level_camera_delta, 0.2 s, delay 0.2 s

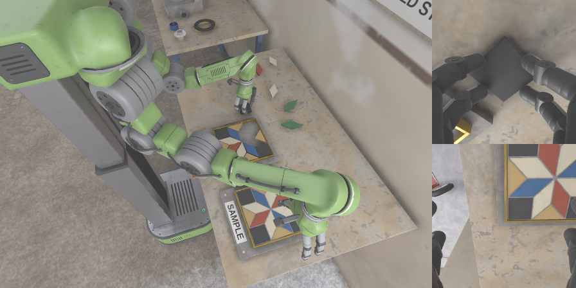R 186 676 163, 0 100 0, -29 0 96, 126, tips 18 -74 147, 18 74 147, -18 74 147, -18 -74 147. L 87 840 768, 1 100 0, 52 0 85, 35, tips 18 24 147, 18 -27 147, -18 -25 147, -18 25 147. Base. Camera 867, -5 83 55, 100 6 0

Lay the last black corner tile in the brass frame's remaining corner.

R500500500i500500500m500500500r500500500 L507460460500498500485t500493498i500511498m500509497r500491497 B500500500
